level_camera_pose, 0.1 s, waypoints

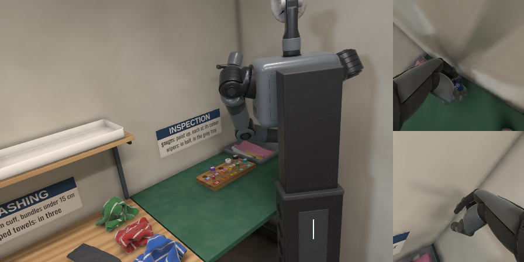R 173 317 1644, -3 92 39, 18 -37 91, 11, tips 17 27 124, 25 66 125, 6 43 74, -13 40 67. L 506 732 1439, 12 99 3, 21 0 -98, 17, tips 17 -29 123, 25 -62 124, 6 -64 124, -13 -40 61. Base. Camera 770, -4 34 94, 99 13 0
R543579661497592539518463591011t500500500i500500500m500500500r500500500 L626683610512599503521500402017t500500500i500500500m500500500r500500500 B500500500

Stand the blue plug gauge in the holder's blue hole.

R543580661496592539518462591012r500500499 L626680610512599503521500402003t502479493i499511496m500511495r500500498
